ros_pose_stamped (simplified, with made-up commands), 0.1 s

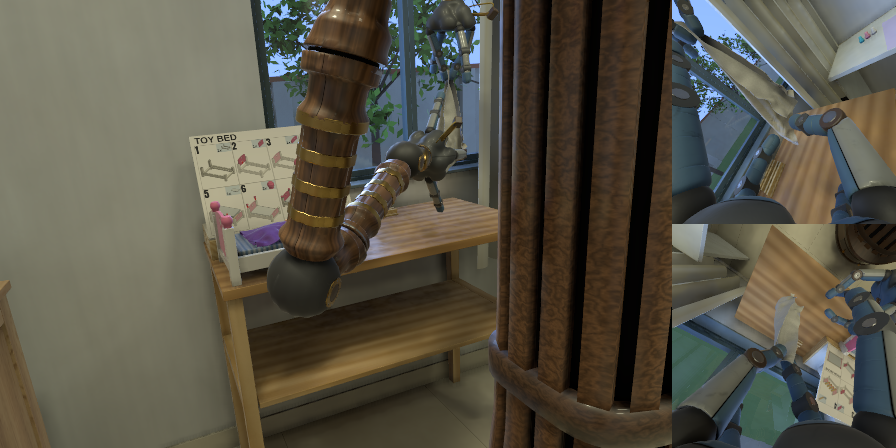R 659 -272 1191, 17 -4 -99, 22 98 0, 0, tips 0 -8 181, 116 0 177, -2 7 182, -115 0 177. L 583 -193 985, 63 -77 -8, -77 -63 0, 26, tips 0 23 178, 146 0 157, 0 -22 178, -146 0 157. Base. Camera -446 514 1144, 90 -34 -26, -37 -92 -8
right_pose: {position: {x: 0.6594, y: -0.2723, z: 1.1913}, orientation: {x: 0.111, y: 0.990, z: -0.009, w: 0.084}}
right_gripper: {position: 0.0000}
right_thumb: {thumb_x: 0.0000, thumb_y: -0.0081, thumb_z: 0.1811}
right_index: {index_x: 0.1158, index_y: 0.0000, index_z: 0.1773}
right_middle: {middle_x: -0.0022, middle_y: 0.0068, middle_z: 0.1824}
right_ring: {ring_x: -0.1153, ring_y: 0.0000, ring_z: 0.1771}
left_pose: {position: {x: 0.5829, y: -0.1931, z: 0.9854}, orientation: {x: 0.664, y: -0.317, z: 0.612, w: 0.289}}
left_gripper: {position: 0.0263}
left_thumb: {thumb_x: 0.0000, thumb_y: 0.0235, thumb_z: 0.1781}
left_index: {index_x: 0.1465, index_y: 0.0001, index_z: 0.1572}
left_middle: {middle_x: 0.0001, middle_y: -0.0224, middle_z: 0.1780}
left_ring: {ring_x: -0.1463, ring_y: 0.0001, ring_z: 0.1573}
base: {forward: 0.0000, left: 0.0000, turn_left: 0.000}

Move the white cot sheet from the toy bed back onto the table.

right_pose: {position: {x: 0.6594, y: -0.2724, z: 1.1913}, orientation: {x: 0.111, y: 0.990, z: -0.009, w: 0.084}}
right_thumb: {thumb_x: 0.0000, thumb_y: 0.0071, thumb_z: 0.1724}
right_index: {index_x: 0.1164, index_y: 0.0000, index_z: 0.1767}
right_middle: {middle_x: -0.0003, middle_y: -0.0147, middle_z: 0.1709}
right_ring: {ring_x: -0.1150, ring_y: 0.0000, ring_z: 0.1772}
left_pose: {position: {x: 0.5866, y: -0.1941, z: 0.9848}, orientation: {x: 0.654, y: -0.330, z: 0.614, w: 0.295}}
left_gripper: {position: 0.0194}
left_thumb: {thumb_x: 0.0000, thumb_y: 0.0214, thumb_z: 0.1770}
left_index: {index_x: 0.1437, index_y: 0.0001, index_z: 0.1601}
left_middle: {middle_x: 0.0001, middle_y: -0.0184, middle_z: 0.1759}
left_ring: {ring_x: -0.1437, ring_y: 0.0001, ring_z: 0.1597}
base: {forward: 0.0001, left: 0.0000, turn_left: 0.000}
